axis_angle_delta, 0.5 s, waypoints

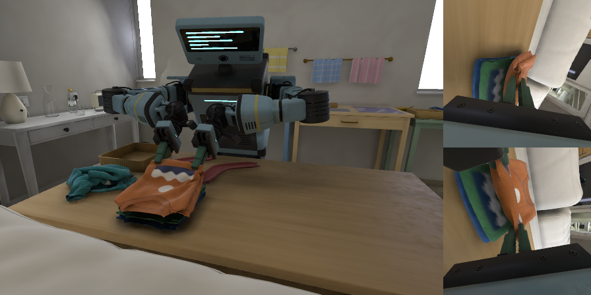R 606 -73 107, 81 9 -58, 59 -1 81, 7. L 610 50 104, 81 -6 -58, 58 0 81, 7. Base. Camera 1244 322 354, -92 -28 -27, -29 96 0

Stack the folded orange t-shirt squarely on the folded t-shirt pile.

right position: -1.5 0.0 -3.6; rotation: -0.02 -1.00 0.01 2.8; gripper: 0.5
left position: -1.4 -0.1 -3.6; rotation: -0.05 -0.98 0.17 2.6; gripper: 0.5
